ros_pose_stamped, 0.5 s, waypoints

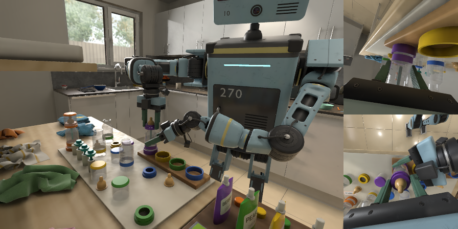R 332 -311 147, 1 -1 -100, -3 100 -1, 49. L 331 -312 75, 29 -81 -51, 95 32 1, 51. Base. Camera 907 128 380, -83 -49 -25, -51 86 3
right_pose: {position: {x: 0.3317, y: -0.3110, z: 0.1466}, orientation: {x: -0.016, y: 1.000, z: -0.004, w: 0.005}}
right_gripper: {position: 0.0491}
left_pose: {position: {x: 0.3314, y: -0.3117, z: 0.0747}, orientation: {x: 0.508, y: 0.705, z: -0.283, w: 0.406}}
left_gripper: {position: 0.0506}
base: {forward: 0.0000, left: 0.0000, turn_left: 0.000}

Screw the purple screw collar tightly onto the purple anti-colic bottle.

right_pose: {position: {x: 0.3305, y: -0.3115, z: 0.1452}, orientation: {x: 0.502, y: 0.865, z: 0.002, w: 0.002}}
right_gripper: {position: 0.0434}
left_pose: {position: {x: 0.3319, y: -0.3115, z: 0.0746}, orientation: {x: 0.507, y: 0.706, z: -0.283, w: 0.406}}
left_gripper: {position: 0.0400}
base: {forward: 0.0001, left: 0.0000, turn_left: 0.000}
